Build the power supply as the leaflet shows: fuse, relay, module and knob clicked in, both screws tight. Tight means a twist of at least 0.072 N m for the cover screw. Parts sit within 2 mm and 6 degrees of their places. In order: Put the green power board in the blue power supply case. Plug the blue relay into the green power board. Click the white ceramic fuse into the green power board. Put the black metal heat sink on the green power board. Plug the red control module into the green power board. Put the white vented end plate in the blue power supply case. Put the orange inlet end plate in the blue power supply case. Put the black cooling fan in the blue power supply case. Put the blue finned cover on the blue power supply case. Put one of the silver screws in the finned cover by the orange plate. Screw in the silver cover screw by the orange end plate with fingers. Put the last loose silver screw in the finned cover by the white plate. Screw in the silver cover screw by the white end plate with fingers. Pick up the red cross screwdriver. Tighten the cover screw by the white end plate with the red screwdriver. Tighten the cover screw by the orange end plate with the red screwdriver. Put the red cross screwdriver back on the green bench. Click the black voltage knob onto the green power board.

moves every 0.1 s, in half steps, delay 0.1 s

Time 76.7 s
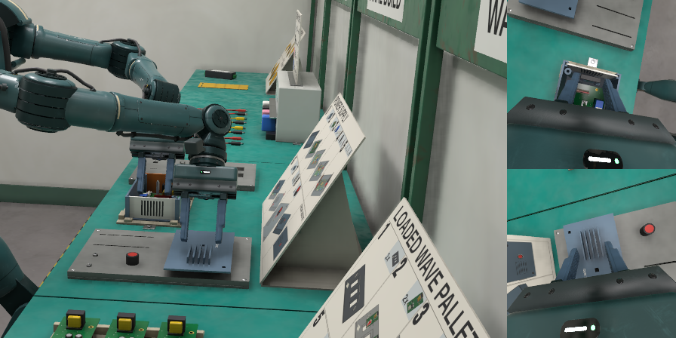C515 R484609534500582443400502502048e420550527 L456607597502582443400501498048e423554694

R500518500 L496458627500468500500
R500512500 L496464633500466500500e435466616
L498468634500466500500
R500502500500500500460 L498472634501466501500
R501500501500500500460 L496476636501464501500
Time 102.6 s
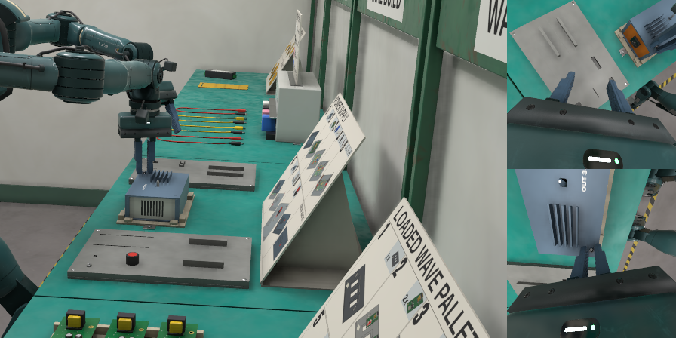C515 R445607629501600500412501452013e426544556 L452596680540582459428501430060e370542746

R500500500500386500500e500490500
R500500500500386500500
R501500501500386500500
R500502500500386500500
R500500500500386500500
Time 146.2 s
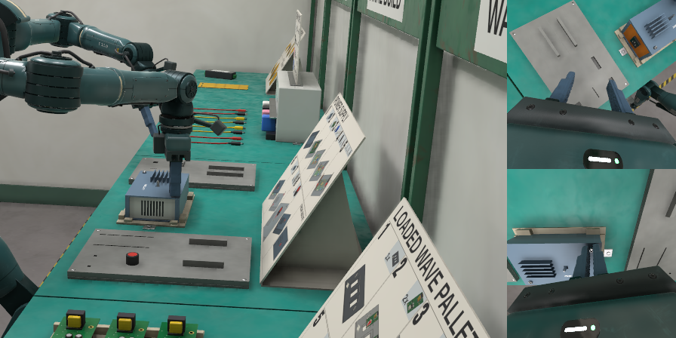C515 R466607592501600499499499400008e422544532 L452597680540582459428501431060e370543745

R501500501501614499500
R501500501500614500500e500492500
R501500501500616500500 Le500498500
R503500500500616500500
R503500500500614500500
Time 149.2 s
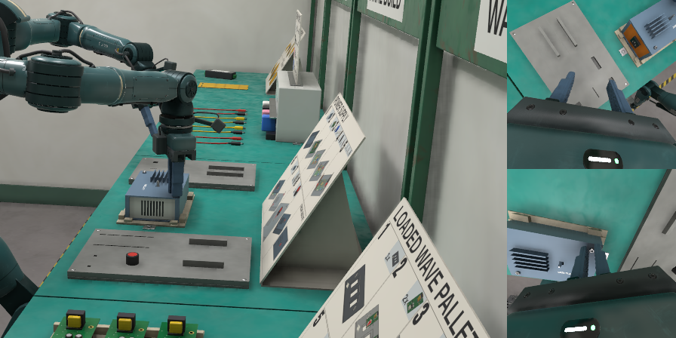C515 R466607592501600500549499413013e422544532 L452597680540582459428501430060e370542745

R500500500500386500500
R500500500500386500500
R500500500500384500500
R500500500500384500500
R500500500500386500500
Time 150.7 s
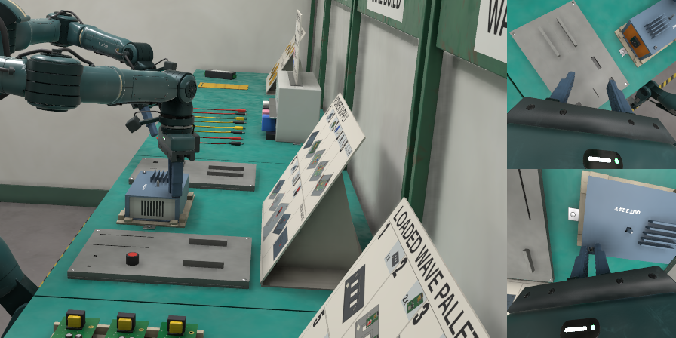C515 R466607592502600500456501590013e422543531 L452597680540582459428501430060e370542745

R500500500499472501487
hold
hold
hold
R500500500501508499500
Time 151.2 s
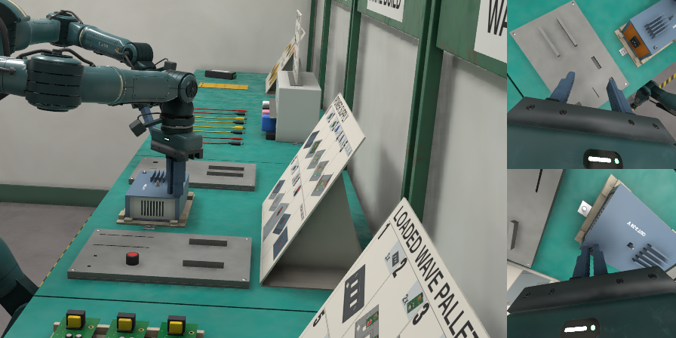C515 R466607592501600500431501572008e422543532 L452597680540582459428501430060e370542745

R500500500501546499500
R500500500500588500500
R500500500500610500500
R500500500500614500500
R500500500500614500500
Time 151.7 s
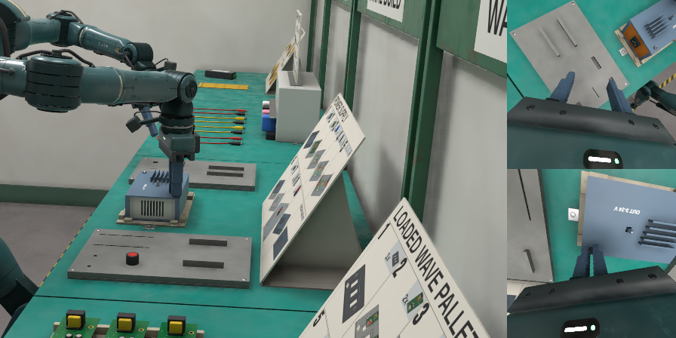C515 R466607592501600500476500597008e422544532 L452597680540582459428501430060e370542745

R500500500500614500500
R499500501500614500500e500494500
R499500501500614500500
R499500501500614500500
R499500501501616499500
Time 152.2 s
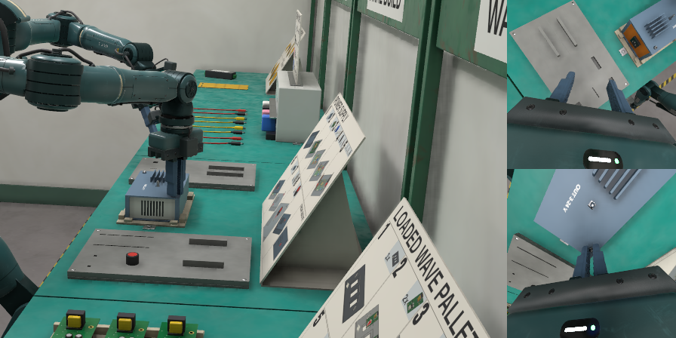C515 R466607592501600499570500571008e422543532 L452597680540582459428501431060e370543745

R500500503501616499500
R500500503501614499500
R500500503500614500500
R500500503501614499500
R501500501501614499500
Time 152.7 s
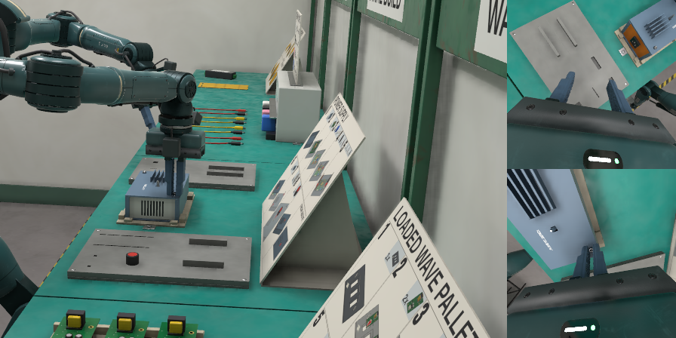C515 R466607592501600499597498476008e422544532 L452596680540582459428501431060e370542745

R501500501501614499500
R501500501501614499500
R503500503501614499500e500492500
R503500503501614499500
R504500502500614500500
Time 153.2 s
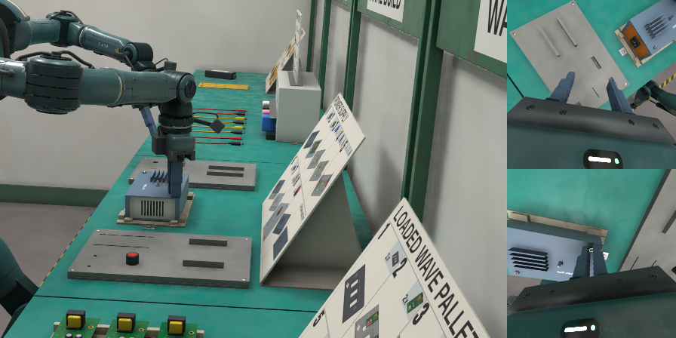C515 R466607592501600499530499405008e422544532 L452596680540582459428501430060e370542746

R503500500501616499500
R503500500501616499500
R503500500501614499500
R503500500500614500500
R503500500500614500500
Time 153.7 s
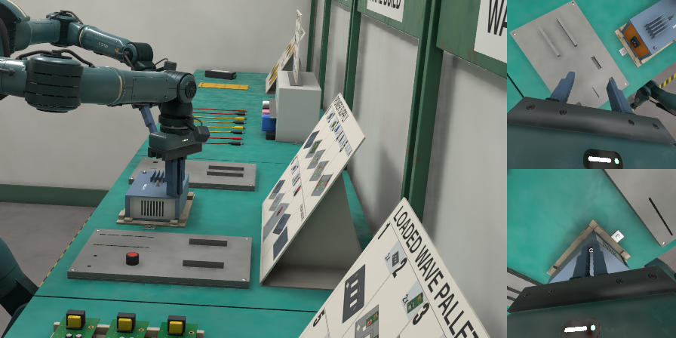C515 R466607592501600500434501425008e422544532 L452596680540582459428501430060e370543746

R503500500500616500500
R501500499500616500500
R501500499499608499500
R501500499499568499500
R501500499500526500500
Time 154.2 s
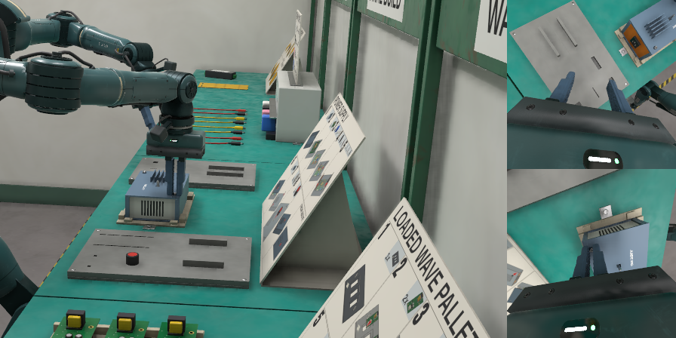C515 R466607593501600500401501517008e422544532 L452597680540582459428501430060e370543746

hold
hold
R501500499500500500514
R501500499500500500505
hold
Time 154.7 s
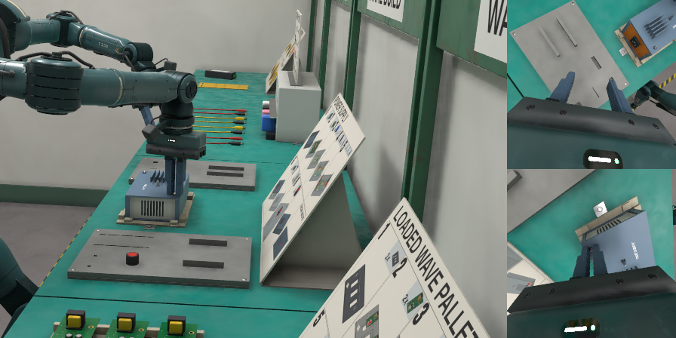C515 R466607592501600500404501528010e422544532 L452597680540582459428501430060e370543746

hold
R499500501500476500500
R500500500500432500500
R500500500500398500500
R500500500500388500500
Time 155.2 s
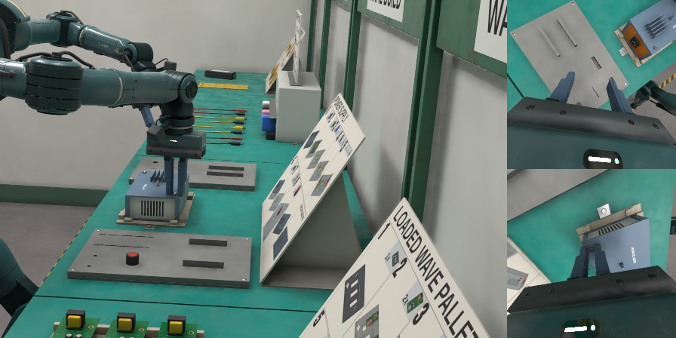C515 R466607592501600500400501507013e422544532 L452597680540582459428501430060e370543745

R499500501500386500500
R499500501500386500500
R500500500500386500500
R500500500500386500500
R500500500500386500500e500494500
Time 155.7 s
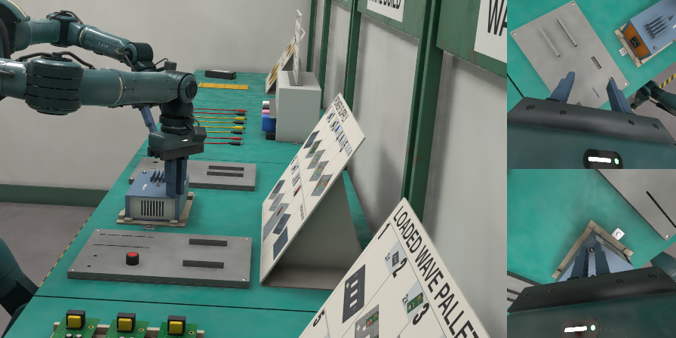C515 R466607592501600500442500419013e422544532 L452597680540582459428501430060e370543745

R500500500500384500500
R500498500500384500500
R500500500500386500500
R500500500500386500500
R500500500500386500500
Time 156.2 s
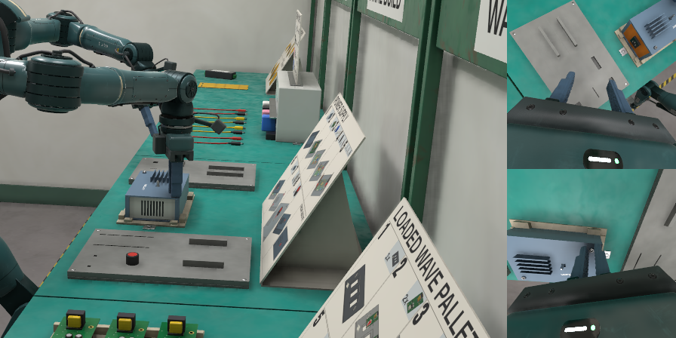C515 R466607592501600499540499408013e422544532 L452597680540582459428501430060e370542745

R500500500500386500500
R500500500500386500500
R500500500500386500500
R500500500500386500500
R500500500500386500500
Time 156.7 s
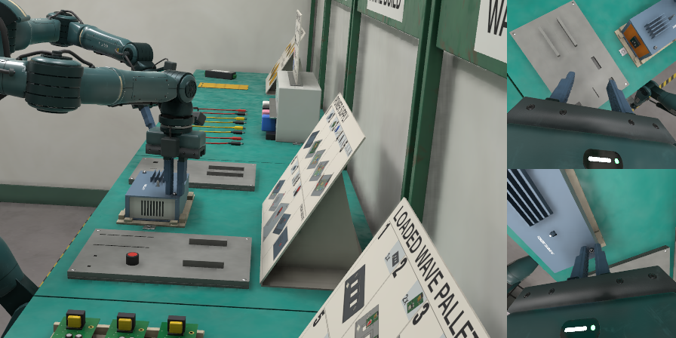C515 R466607592502600499600498497013e422544532 L452597680540582459428501431060e370542745

R500500500500386500500
R501500499500386500500
R501500499499386501500
R500500500499386501500e500490500
R499500501500384500500 Le499500501
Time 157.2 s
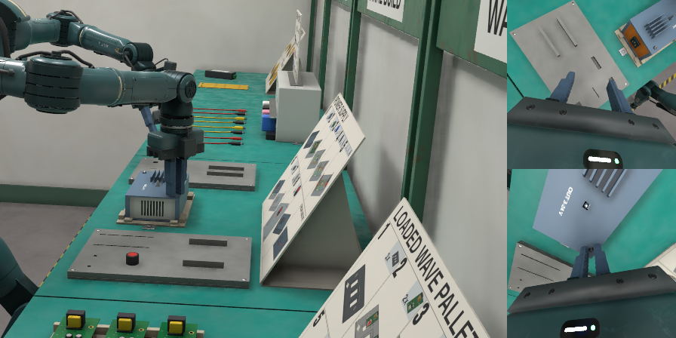C515 R466607592502600500563499578013e422544531 L452597680540582459428501431060e370542745

R500500500500384500500
R501500499500386500500
R500502500499386501500
R500500500499386501500
R500500500500410500500
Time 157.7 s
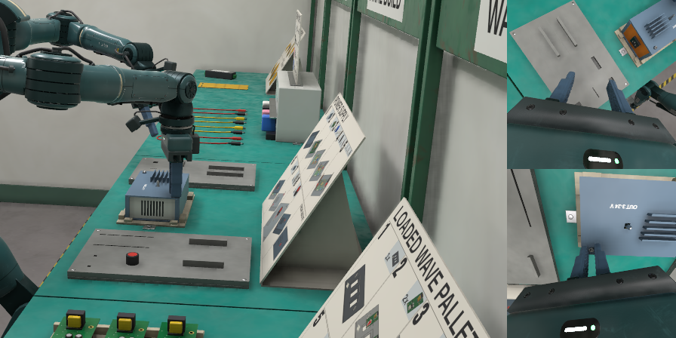C515 R466607592501600500456501590013e422543532 L452597680540582459428501430060e370542745

R500500500500454500500
R500500500500488500487
hold
R500500500500500500500
hold
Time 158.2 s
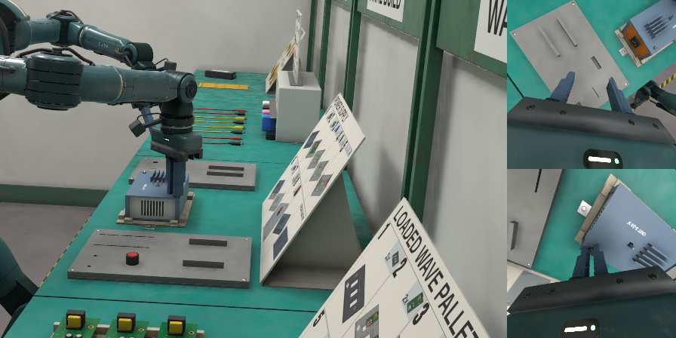C515 R466607592501600500431501572008e422543532 L452597680540582459428501430060e370542745

R500500500500526500500
R500500500500574500500
R500500500500608500500
R500500500500620500500
R500500500500622500500
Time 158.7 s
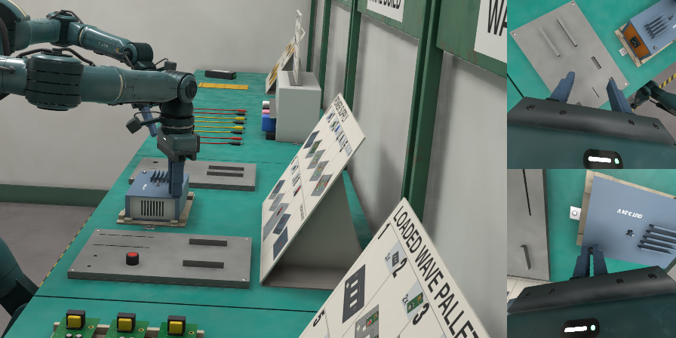C515 R466607592501600500469501595008e422543532 L452597680540582459428501431060e370542745

R500500500500622500500
R500500500500622500500
R499500501501622499500
R499500501501622499500
R499500501501620499500
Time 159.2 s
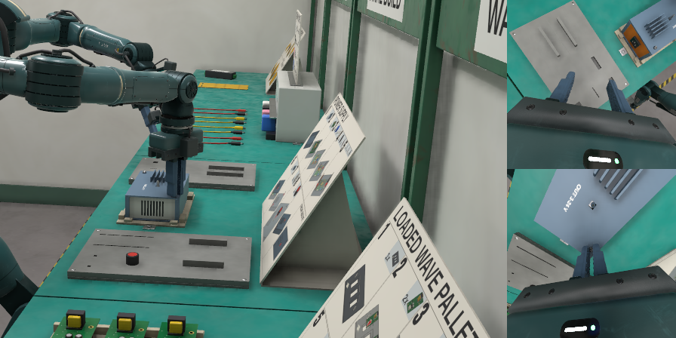C515 R466607592501600500570500571008e422543532 L452597680540582459428501431060e370542745

R499500501500620500500
R500500503500622500500
R500500503500622500500e500492500
R500500503501622499500 Le500500500
R501500501501622499500e500502500
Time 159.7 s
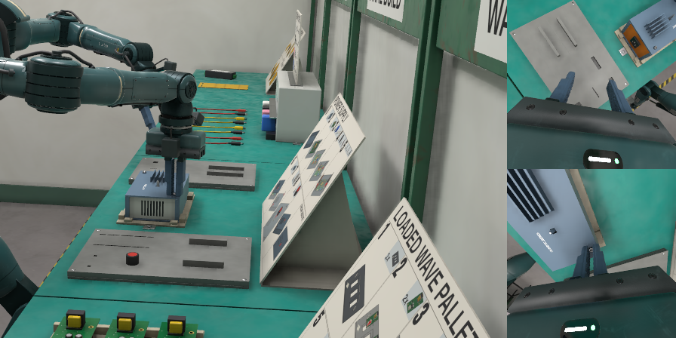C515 R466607592501600499592499460008e422543532 L452597680540582459428501431060e370543745

R501500501501622499500
R501498501501622499500
R503498503500622500500
R503498503500622500500
R503498500501622499500
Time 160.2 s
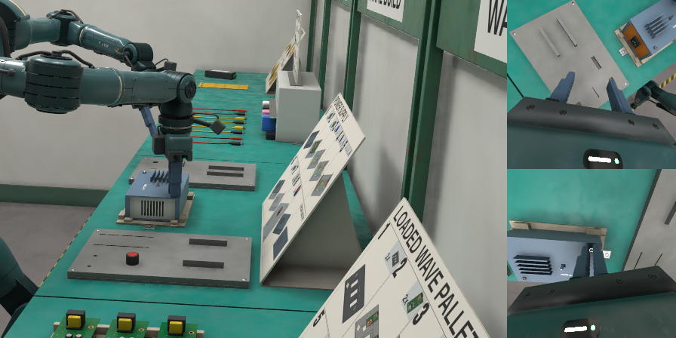C515 R466607592501600499518499402008e422544532 L452597680540582459428501430060e370542745

R501498501501596499500
R500498500500550500500
hold
hold
R500500503500500500514
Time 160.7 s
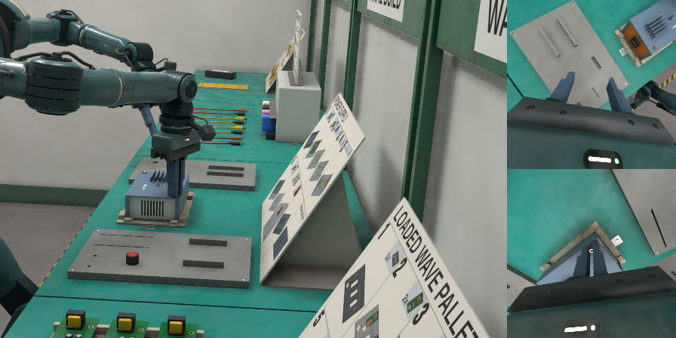C515 R466607592501600499454500411008e422544532 L452597680540582459428501431060e370542745

R500500503500500500505
hold
hold
hold
hold
hold
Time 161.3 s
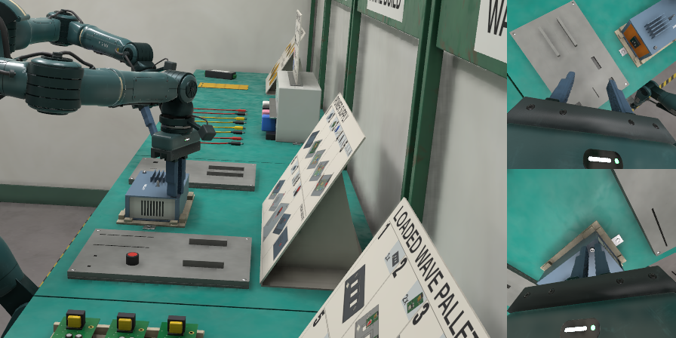C515 R466607593501600499454500411012e422544532 L452597680540582459428501430060e370542745

hold
R499500499
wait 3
R499478499500496497500e499480493
R496456496498490491500
R492440491491474478500
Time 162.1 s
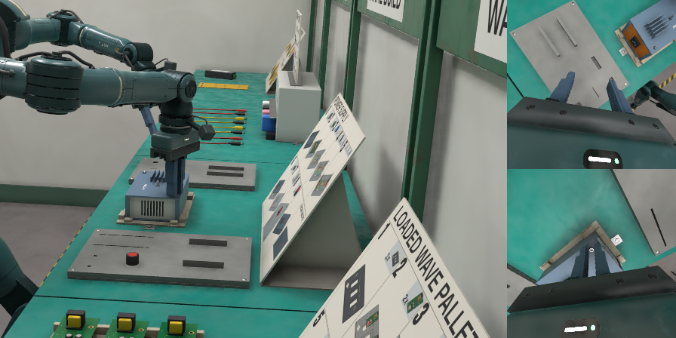C515 R466604592503600499456501410012e422541530 L452597680540582459428501431060e370543746

R485438487487458468529
R482444484488448460500
R482454484491446457500
R482466484495450459500
R484478485499456463500
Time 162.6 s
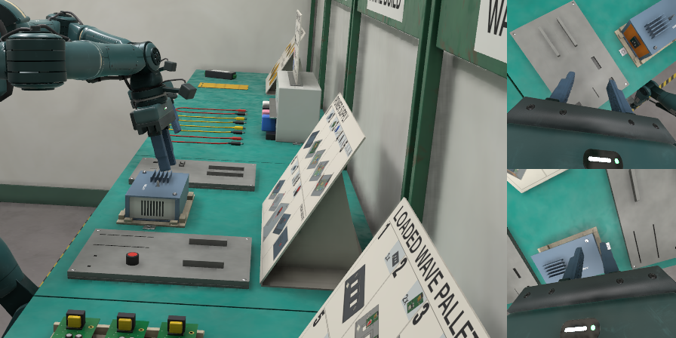C515 R462591589532595497490501401035e417533521 L452596680540582459428501431060e369543746

R488494489501468475500
R493506495501482486500
R499508499500492494500
hold
hold
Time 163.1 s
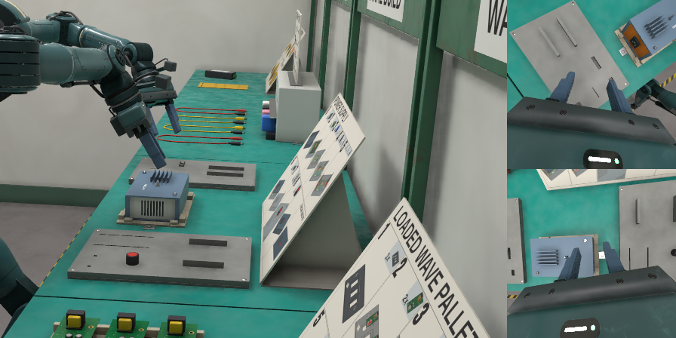C515 R460589587550586508516500401041e411534511 L452597680540582459428501430060e370543746

hold
R500502500 B500501499
B501505496
B503510491
B505516487
B506521482
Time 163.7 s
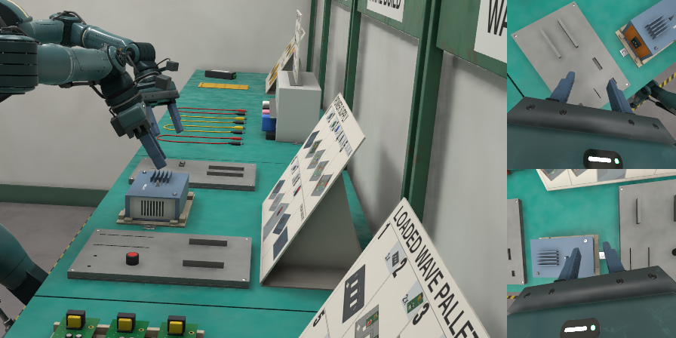C515 R460590587550586507514500401041e410534512 L454596680540582459427501432060e372543747

B508526478
B509529475
B510532473
B511535471
B512537469
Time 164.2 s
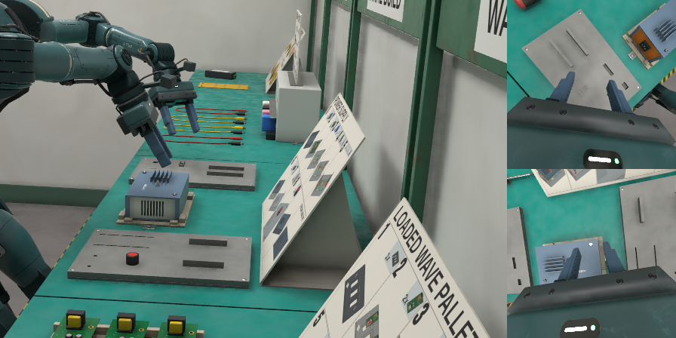C515 R462590591550586503505500400041e407534520 L464596684536582456421501438060e387543757

B512538468
R500500500 B512537467
B512536468
B511535470
B510533472
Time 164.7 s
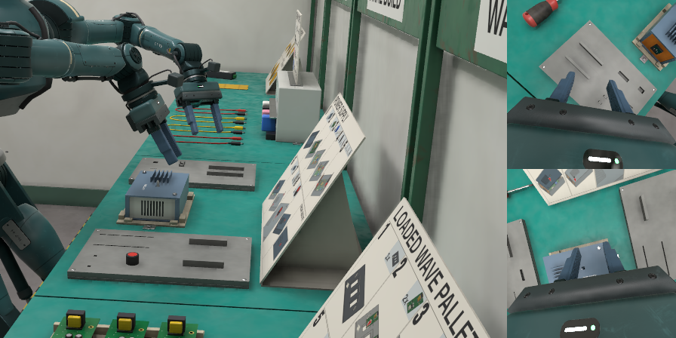C515 R466590596550586497493500400041e403534531 L479597688531582452415501448060e410543769

B509529475
B508525478
B507521482
B505517486
B503511491
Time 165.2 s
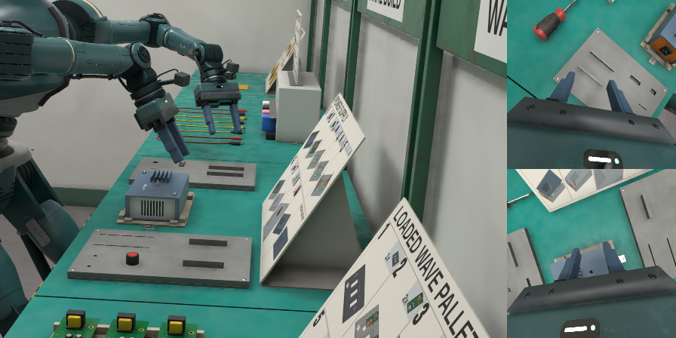C515 R469590599550586493485500401041e400534540 L489597690526582449411501455060e429543777

B501505495
hold
hold
hold
hold
hold
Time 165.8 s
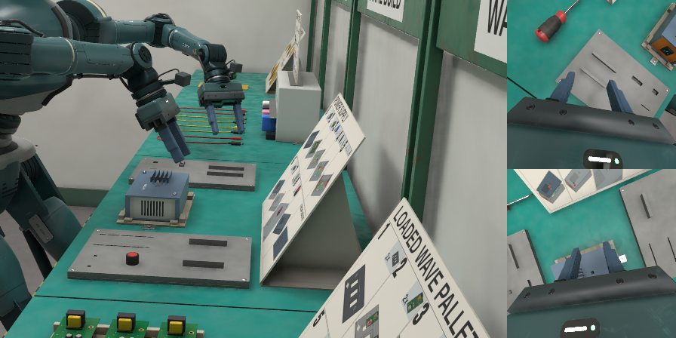C515 R469590599550586492484500401041e400534542 L491597690526582449410501456060e433543778

L506500500500498500500
L516498499498492504500
L530496500498482507500
L543492499498474510500
L554490500496466514500
L565488498495458518500e534510472
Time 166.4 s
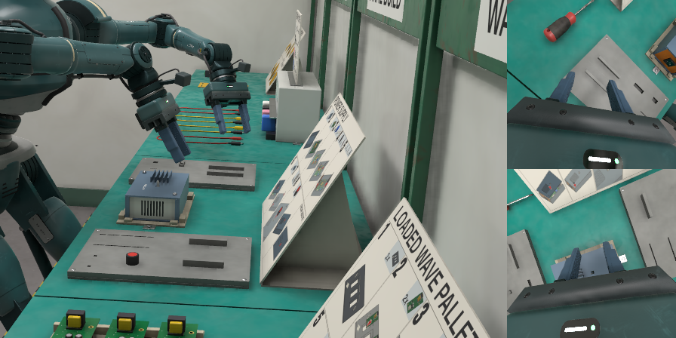C515 R469590599550586492484500401041e400534542 L496596690528583451416496446060e436543776

L574486495492450521500e537516469
L577486493487444525500e540516464
L580482490484436528500e542514460
L578484488483432532500e543518453
L576486485480428534500e544522447
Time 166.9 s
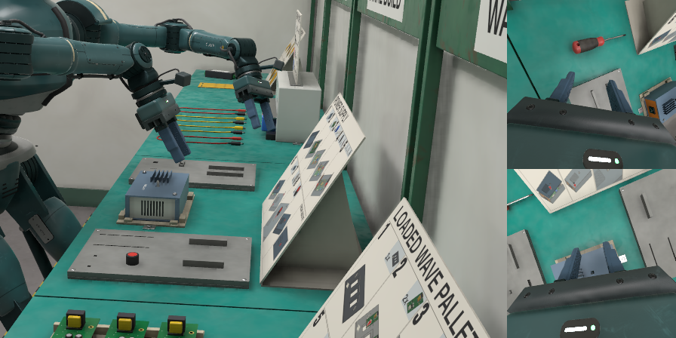C515 R469590599550586492484500401041e400534542 L515592689532584457452475416060e446546767

L570492482475424538500e541524444
L563500481474420543500e538526441
L555508480474420545500e536528438
L544516480474422548500e530534438
L532524479475424553500e524534437
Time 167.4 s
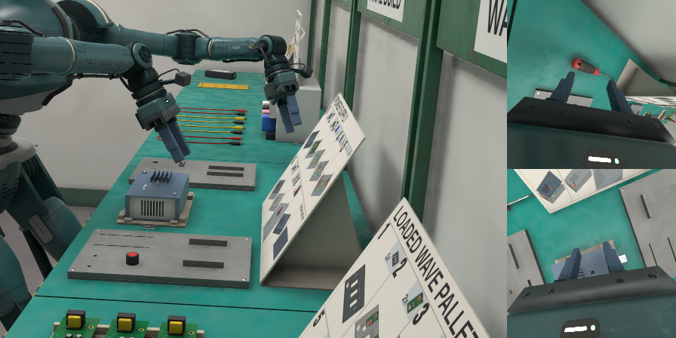C515 R469589599550586492484500401041e400534542 L532591685530586459527452417060e457553752

L521532478478428553500e521530440
L511536476480432553500e516530443
L503540476482438551500e512526448
L495542477486444550500e507526451
L490540480489452545500e505524458
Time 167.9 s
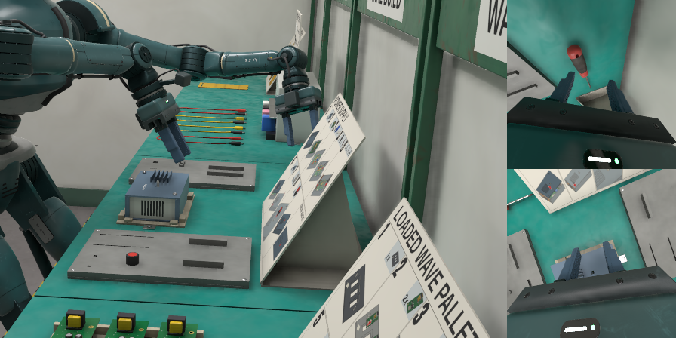C515 R469589599550586492484500401041e400534542 L537600678513588455590471469060e463562734

L487536482492460539500e503520465
L489528485496468531500e501514472
L489522488496478522500
L493514493498488513500
L497506497500494506500
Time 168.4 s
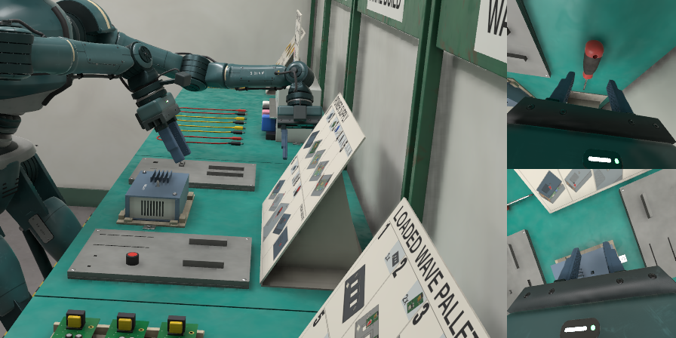C515 R469590599550586492484500401041e400534542 L534608674502588452600497498060e463565728

hold
L500500500500500500500
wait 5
L503500500
hold
hold
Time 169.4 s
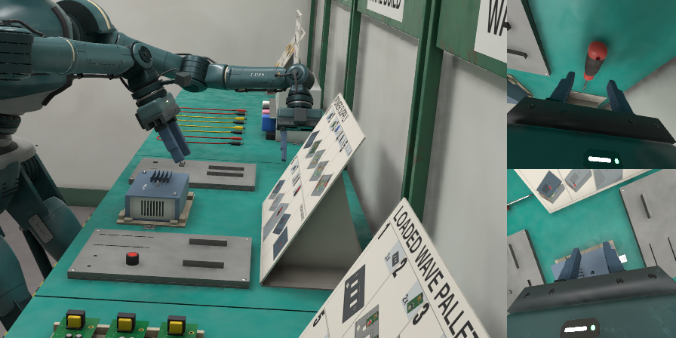C515 R469590599550586492484500401041e400534542 L534609674501587451600499500060e464565727

hold
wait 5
L497516500499502501484
L496532498500504503500
L497538497
L499532499
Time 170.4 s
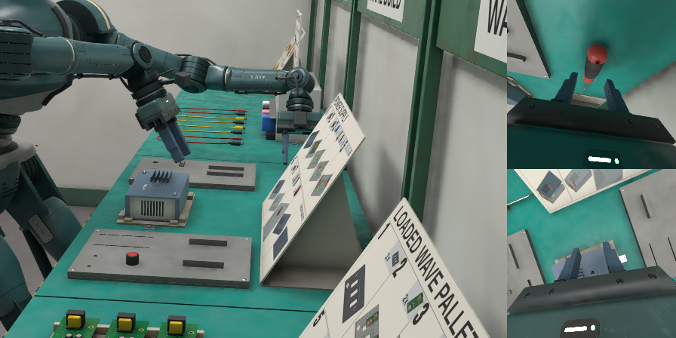C515 R469589599550586492484500401041e400534542 L534612674499587451600500499046e463566726

L500532500
L500530500
L500522500
L500512500
L500506500
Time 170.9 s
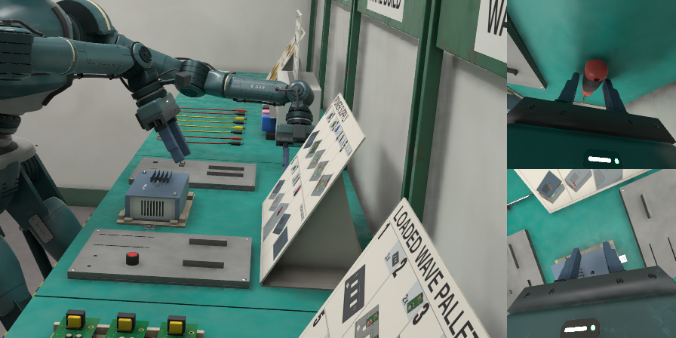C515 R469590599550586492484500401041e400534542 L534620674499587451600501499044e463569724

hold
hold
L500500500500500500460
L500500500500500500460
L500500500500500500460
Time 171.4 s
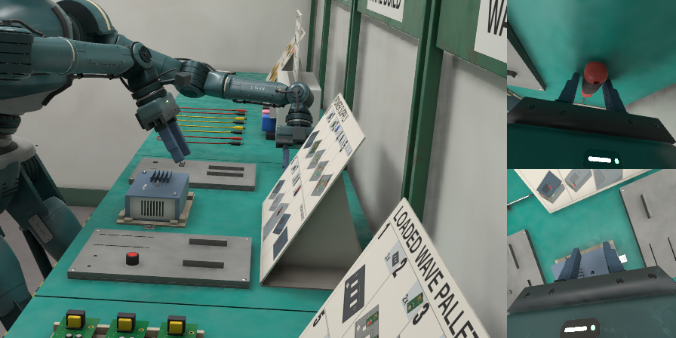C515 R469590599550586492484500401041e400534542 L534620674499587451600500499039e463569724

L500500500500500500466
hold
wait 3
R496488487500502500500 L499478499500502500500
R493478466499504499500 L496456496503508500500
R485486424500510497500 L488440484511528498500
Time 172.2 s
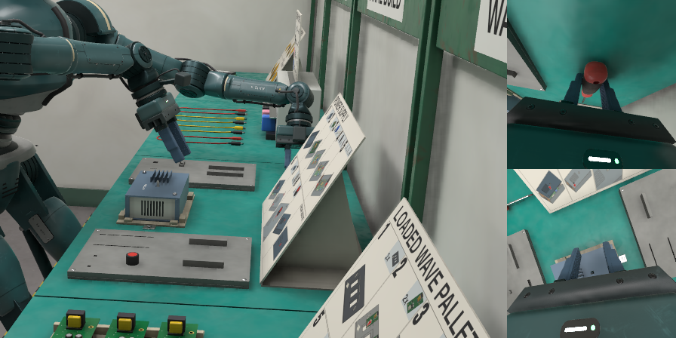C515 R469588598550586492483500401041e397533540 L533618674498587452600501497032e463567725

R477504388499514496500 L476440470520550495500
R473520368499516496500e403518453 L469444460526560493500
R471528367499516496500e403516461 L468452462526562490500
R473534368499518496500e408518470 L466458463526564487500
R473540368499518496500e412522477 L465460461523564484500
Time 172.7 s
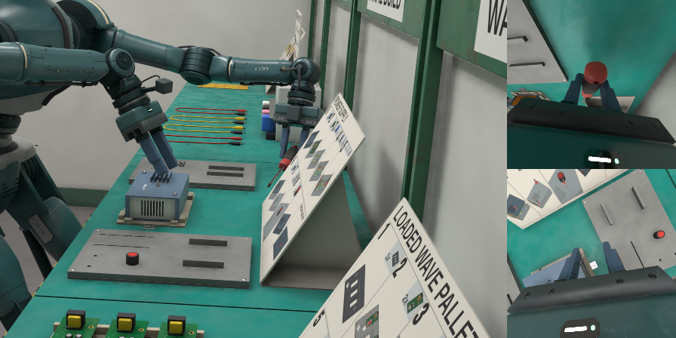C515 R464590571551585485472500404041e379536531 L528605666487595471591500458032e467557714

R472544371499516496500e421522485 L465462459521564481500
R474548373497516494500e432520491 L465462459519562480500
R477554386496514496500e451514493 L461464457517562477500
R478558404497512497500e465516500 L460464456515562475500
R485550438499508499500 L460464456511562474500
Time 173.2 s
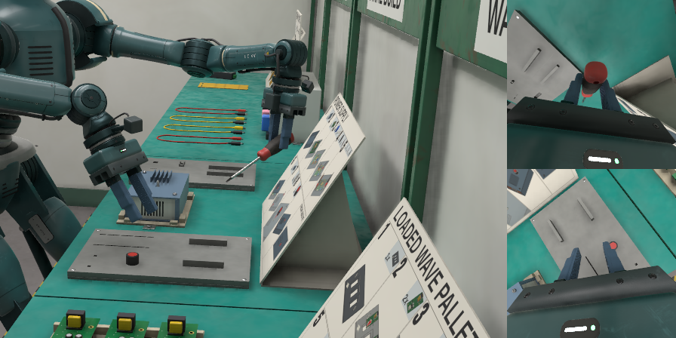C515 R457604536552582476458500409041e358542527 L518594654497600498548500412032e468552708

R493538469 L460464453507564472500
R499520490499502499500 L457464453504562472500
L454464450502562469500
L453462445497562470500
L452460444494562470500
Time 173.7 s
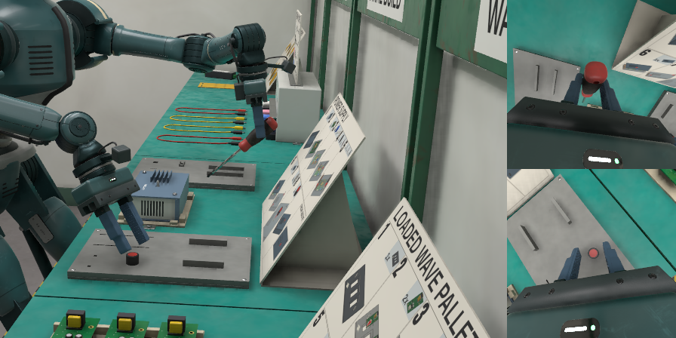C515 R456610529552581474455500411041e358543527 L508585643521598500499501400032e468550710

L449460441492560470500
L444462438486560470500
L440460433482560471500
L436458429479560471500
L430456420476558473500
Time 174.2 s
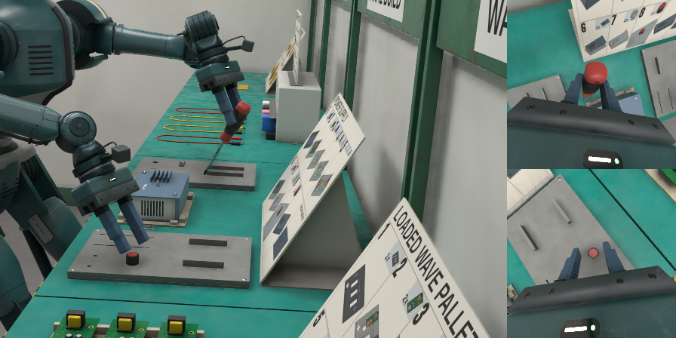C515 R456610529552581474455500411041e358543527 L495575627541587474446501416032e469548713

L424456413472556475500
L418458407469550477500
L416462404467544481500
L420476408470532484500
L430492420475522487500
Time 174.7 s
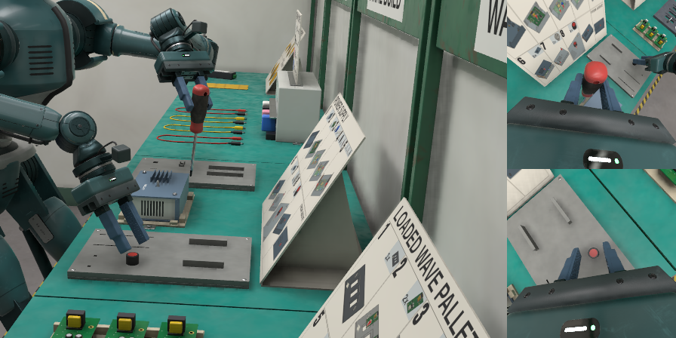C515 R456610529552581474455500411041e358543527 L476564603538566436414501450032e468552708

L452510447483512494500
L476518473
L493516493497500500500
hold
hold
